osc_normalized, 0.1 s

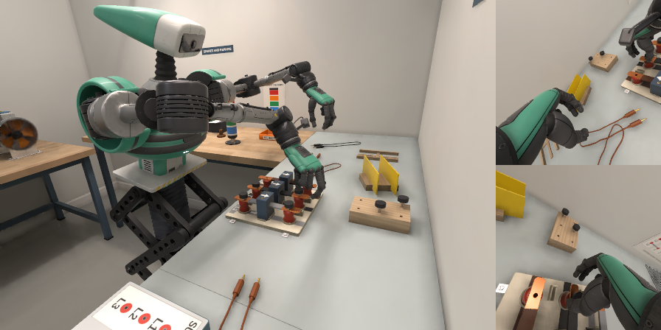R 507 38 867, -4 0 -100, 94 -35 -4, 42, tips 15 14 125, 23 71 125, 7 71 125, -10 40 66, -22 39 60. L 462 333 992, 0 0 -100, -94 34 0, 32, tips 15 -24 125, 23 -70 125, 6 -70 125, -10 -40 66, -22 -39 59. Base. Camera 701 -631 1216, -47 81 -36, 88 48 -6

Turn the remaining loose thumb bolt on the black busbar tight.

[0.018, -0.032, 0.000, 0.000, 0.000, 0.000, 0.48, 0.004, 0.009, -0.001, 0.000, 0.000, 0.000, 0.000, 0.000, 0.000, 0.000, 0.000, 0.000, 0.000, 0.000, 0.000, 0.000, 0.000, 0.000, 0.000, 0.000, 0.000, 0.35, 0.000, 0.000, 0.000, 0.000, 0.000, 0.000, 0.000, 0.000, 0.000, 0.000, 0.000, 0.000, 0.000, 0.000, 0.000, 0.000, 0.000, 0.000]
